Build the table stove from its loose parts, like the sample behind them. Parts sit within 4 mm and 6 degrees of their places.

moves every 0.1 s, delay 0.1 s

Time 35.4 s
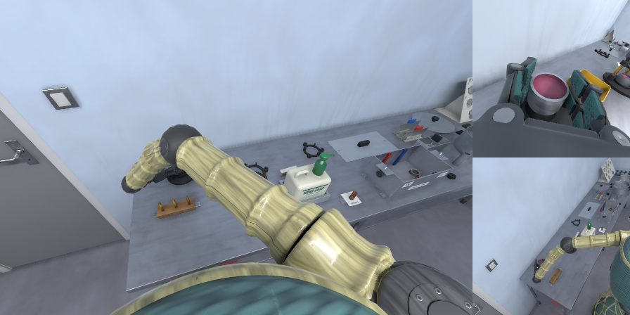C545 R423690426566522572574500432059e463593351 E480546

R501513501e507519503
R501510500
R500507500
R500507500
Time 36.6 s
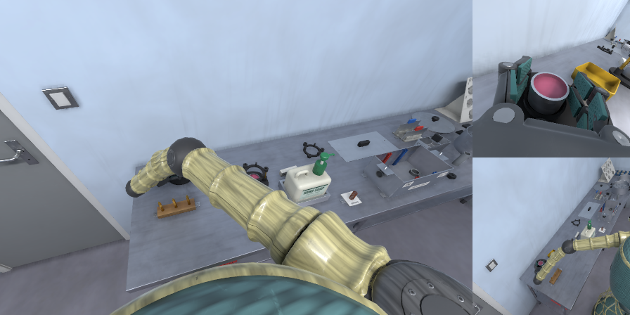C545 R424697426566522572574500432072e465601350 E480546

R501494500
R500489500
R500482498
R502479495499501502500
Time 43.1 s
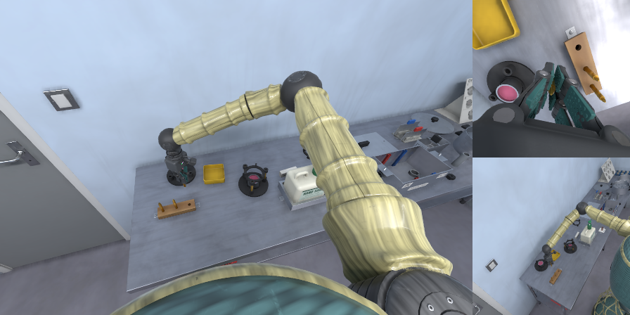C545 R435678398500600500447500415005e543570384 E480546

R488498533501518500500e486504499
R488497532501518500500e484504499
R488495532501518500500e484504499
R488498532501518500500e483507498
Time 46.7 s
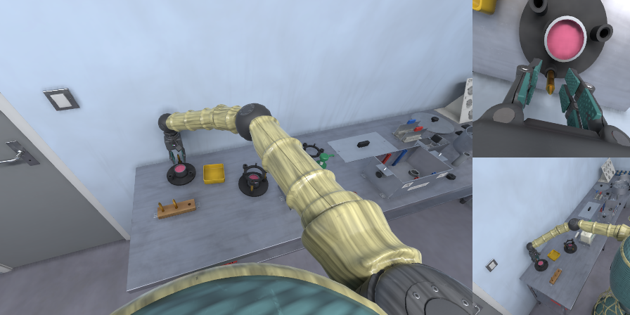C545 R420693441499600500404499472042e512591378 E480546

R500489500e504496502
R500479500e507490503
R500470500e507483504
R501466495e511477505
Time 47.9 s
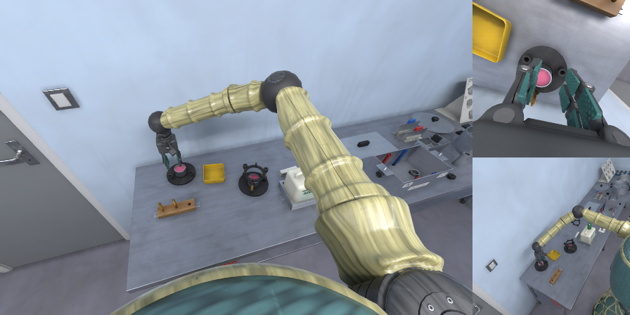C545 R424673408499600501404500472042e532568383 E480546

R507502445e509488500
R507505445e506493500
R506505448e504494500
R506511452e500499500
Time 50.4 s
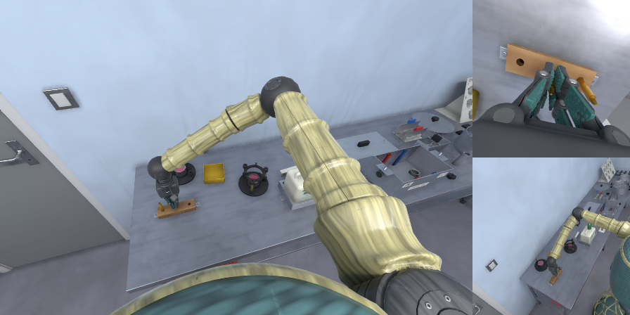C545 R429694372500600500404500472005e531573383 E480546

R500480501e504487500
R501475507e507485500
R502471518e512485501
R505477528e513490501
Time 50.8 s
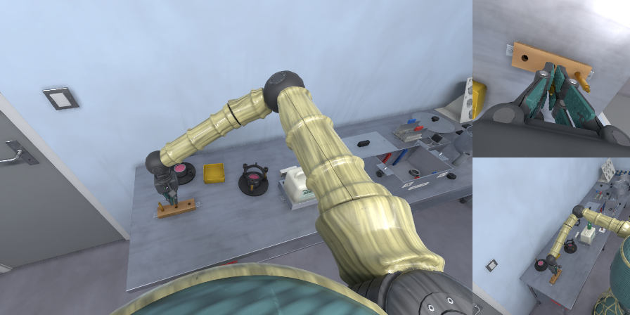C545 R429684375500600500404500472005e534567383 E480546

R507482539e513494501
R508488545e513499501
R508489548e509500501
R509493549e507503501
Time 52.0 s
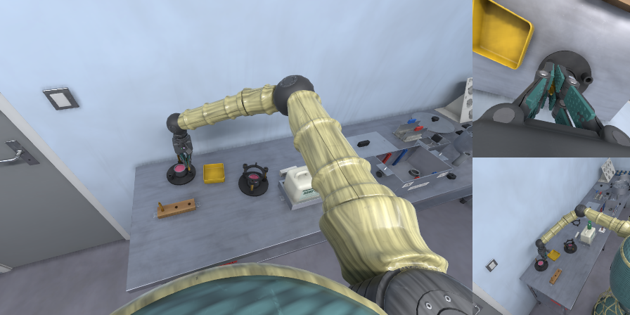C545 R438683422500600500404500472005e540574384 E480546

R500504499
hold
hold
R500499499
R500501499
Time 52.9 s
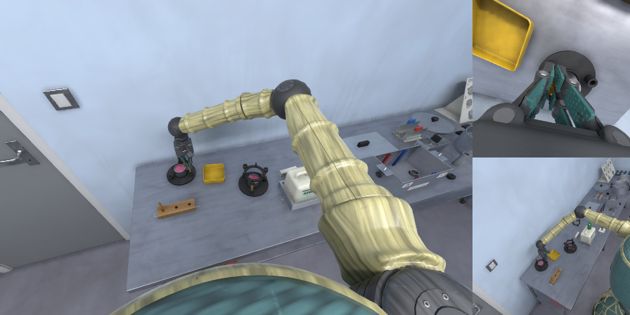C545 R438687422500600500404500472005e539576384 E480546

R500513499
R500514499e497512500
R500511500
R500507500
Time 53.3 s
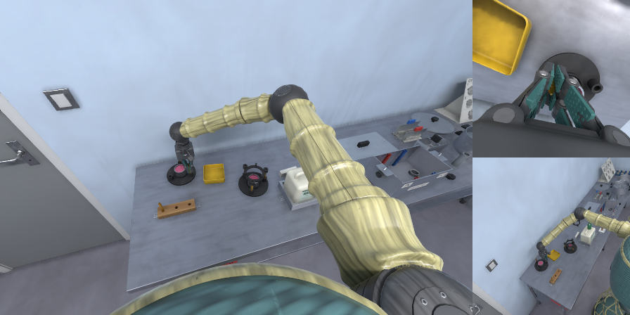C545 R438693422500600500404500472005e538581384 E480546

hold
hold
hold
R500500499500500500536
hold
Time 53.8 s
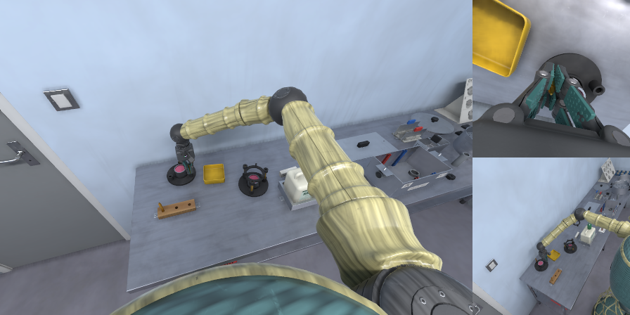C545 R438694422500600500404500472005e538581384 E480546

R500499500
hold
hold
hold
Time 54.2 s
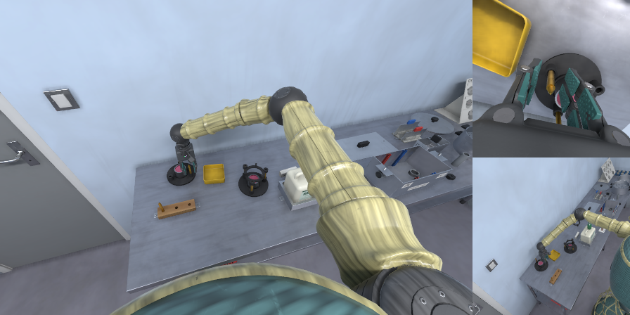C545 R438693422500600500404500472042e538581384 E480546

R500499499
R500493499
R500484500
R500474500
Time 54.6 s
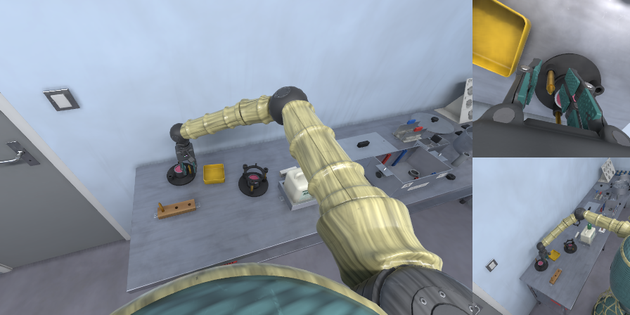C545 R438691422500600500404500472042e538579384 E480546

R499468498e506484501
R496467491
R492471481
R486479469
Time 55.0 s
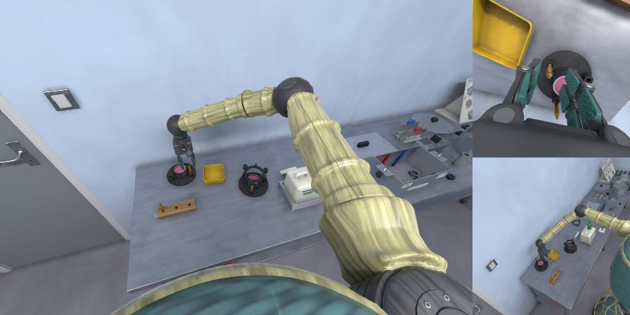C545 R437679419500600500404500472042e540570384 E480546

R481487458e491490499
R479494452e490492498
R479499451e485494498
R478500450e482495498
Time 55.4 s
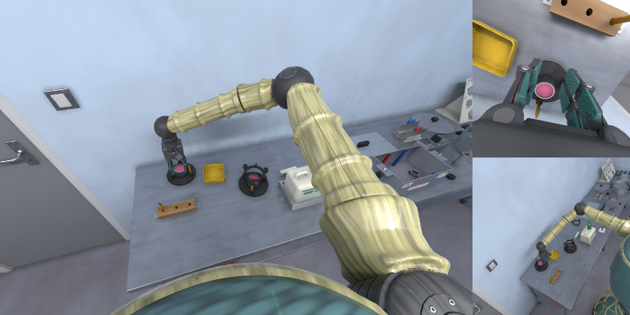C545 R429673401500600501404500472042e536565383 E480546

R478501450e478495497
R478504450e476497496
R479508452e475502496
R482514458e478508497
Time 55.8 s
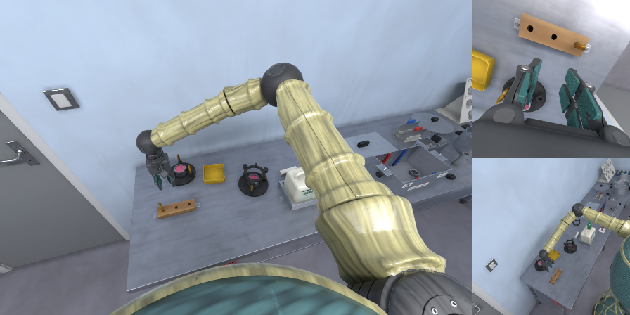C545 R420674380500600501404500472042e526563382 E480546

R486520468
R492526481
R497529492e492519499
R500529498
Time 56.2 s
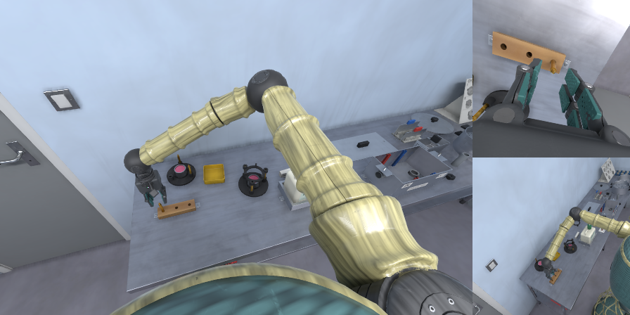C545 R415685368500600500404501472042e519571381 E480546

R500525500
R500518500
R500512499
R500505500
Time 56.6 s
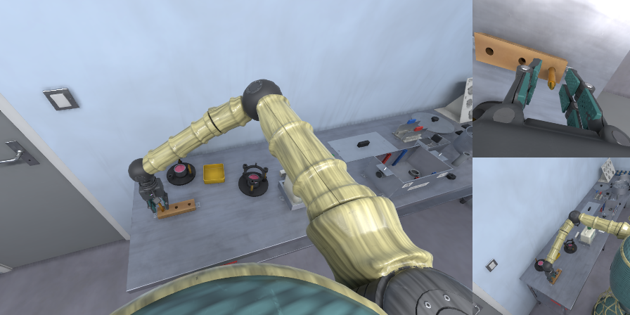C545 R415694368500600500404500472042e517575380 E480546

hold
hold
hold
R499500500500500500460
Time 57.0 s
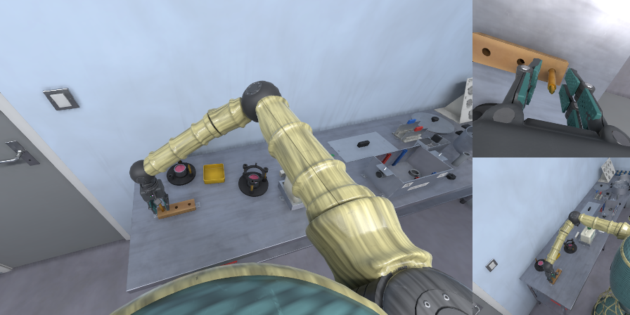C545 R415695368500600500404500472042e517575380 E480546

R500500500500500500460
R500500499500500500460
hold
hold
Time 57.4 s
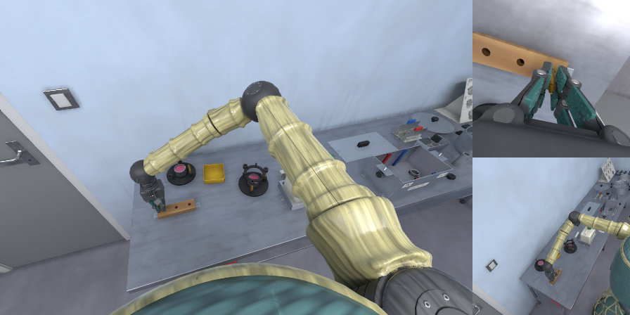C545 R415695368500600500404500472005e517575380 E480546

hold
R500498500
R500494500e504499502
R500488500e504496501
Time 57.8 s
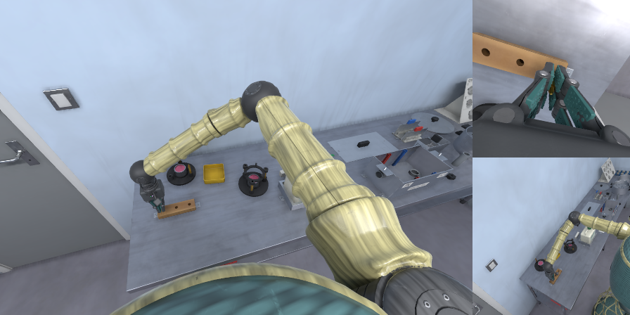C545 R415694368500600500404500472005e517575380 E480546

R500480502e505488501
R499473506e506484501
R499472518e507485501
R499475531e508489501
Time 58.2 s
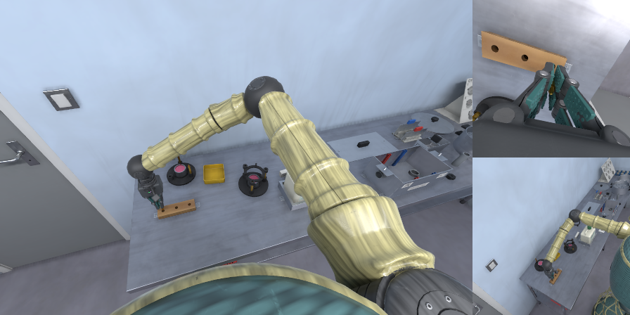C545 R414685370500600500404500472005e520569381 E480546

R498480544e509497502
R498485551e504500501
R497490556e501502500
R497494555e499508500
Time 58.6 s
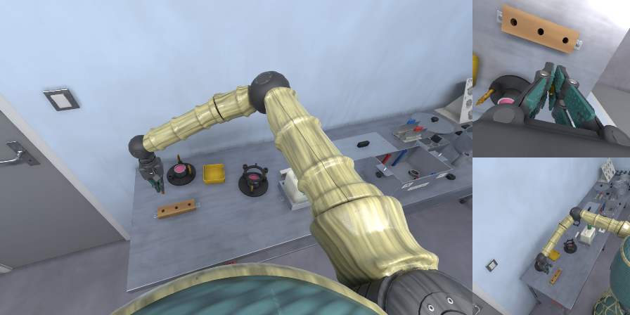C545 R414676389500600499404500472005e522568381 E480546

R497497553e494511500
R498503549e491514499
R498512538e490516498
R498518526
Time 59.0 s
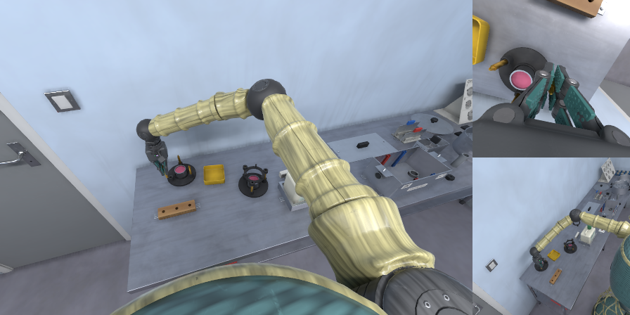C545 R413678412500600499404500472005e519576381 E480546

R499516513
R500511503
R500505499
R500502499
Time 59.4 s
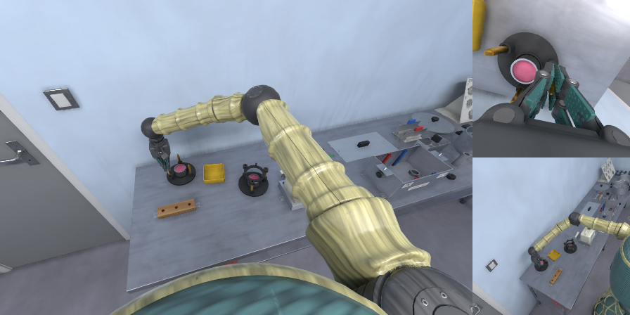C545 R412683416500600500404500472005e517578380 E480546

hold
hold
R500504499
R500508498
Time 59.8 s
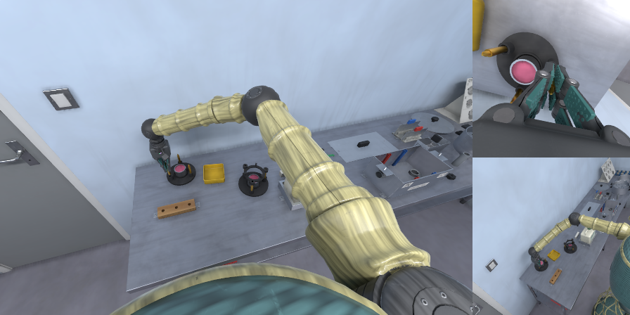C545 R412684416500600500404500472005e517579380 E480546

R500510499e499510500
R500510500
R500512500
R500513499
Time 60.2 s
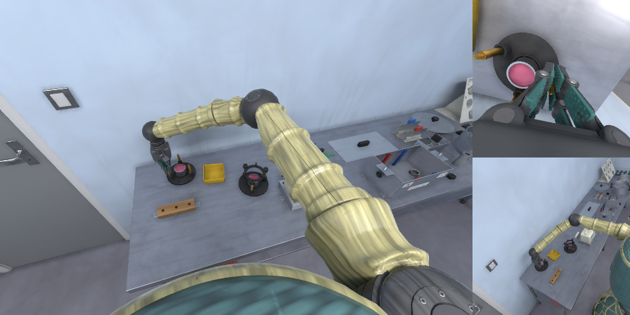C545 R412688416500600500404500472005e516582380 E480546

R500512499
R500509500
R500505500
hold
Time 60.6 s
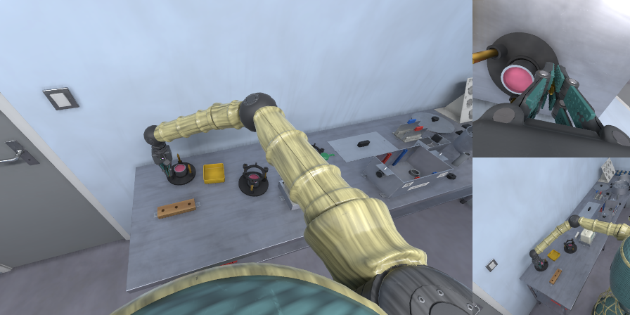C545 R412693416500600500404500472005e515584379 E480546

hold
R500500500500500500536
hold
hold
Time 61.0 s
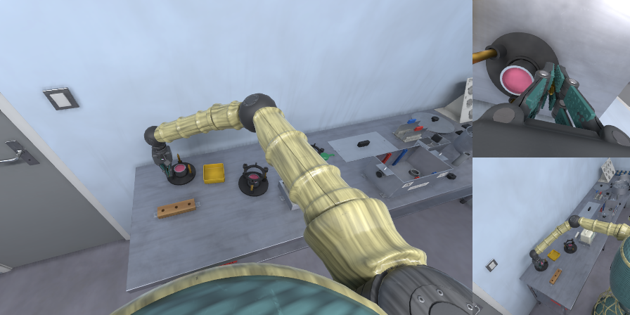C545 R412693416500600500404500472013e515584379 E480546

hold
hold
hold
R500496500
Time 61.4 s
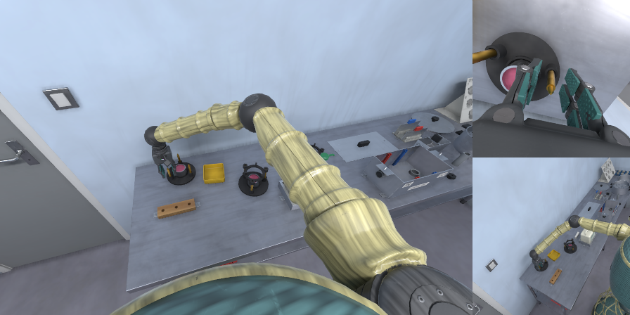C545 R412693416500600500404500472042e515584379 E480546

R500488500
R500477500e506488502
R500468499e507484503
R505464501e511477504
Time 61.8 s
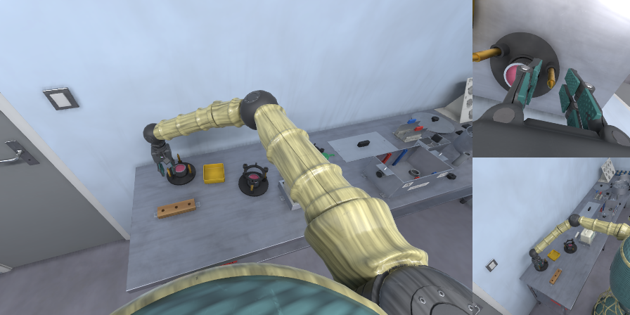C545 R413686416500600500404500472042e517579380 E480546

R515464504e519477505
R527466509500501500500e531477506
R540476511499502500500e540481506
R548482514499502500500e544485506
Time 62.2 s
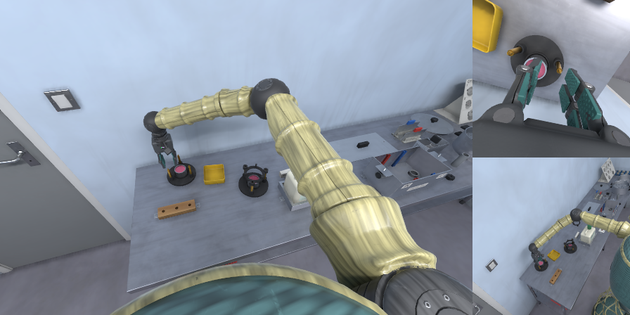C545 R421672419500600501404500473042e530570383 E480546

R552486516e548486504
R553491516500502500500e548489502
R554494515e546494501
R554495516500502499500e544494499
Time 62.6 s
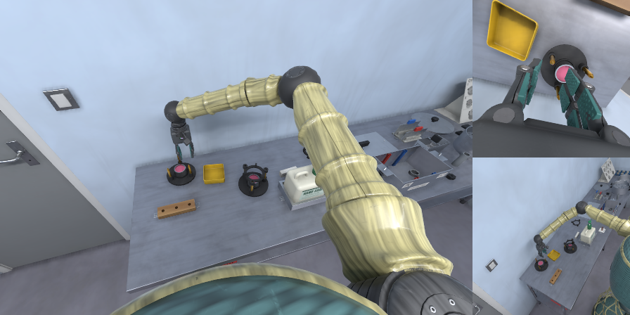C545 R443667425499600501403499475042e550565384 E480546

R555498516499503499500e544495497
R553500516e541497496
R553500516500502500500e541499495
R554500516500503500500e542498493
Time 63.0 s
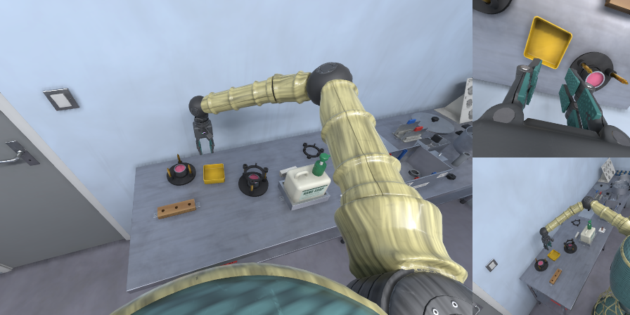C545 R467666432499600500402499478042e569564382 E480546

R554501515500503499500e540501492
R554502516500503499500e538501491
R553503516e535502491
R553503515500502500500e534501490
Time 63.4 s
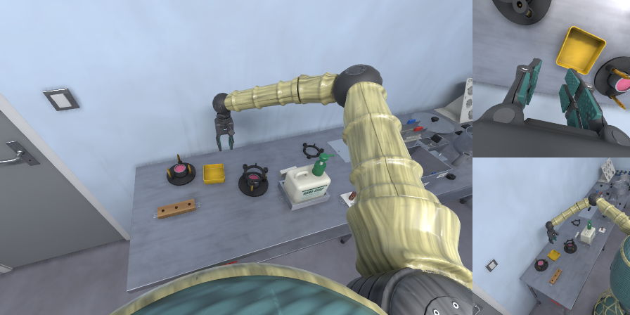C545 R490667439499600500402499483042e586564378 E480546

R554503515500503499500e533502489
R554503515500503499500e531503489
R553504515500503500500e531505488
R554504516500503500500e529504488
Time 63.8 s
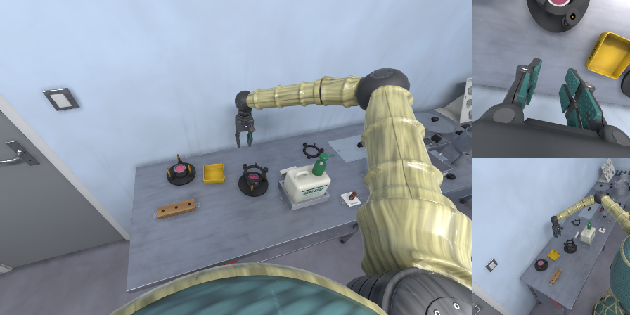C545 R513668446500600500401500486042e600565373 E480546

R555503516500503499500e527505488
R553503515500503499500
R553504514500503500500
R553504515500503500500e521505489
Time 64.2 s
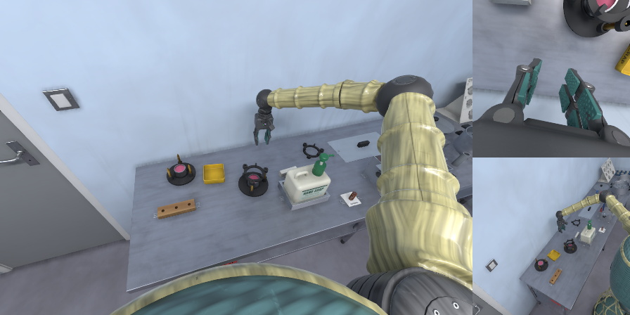C545 R537670453500600500400500491042e611567368 E480546

R553505515e518508491
R552507515500502499500e517509490
R553507516501503499500
R553509515
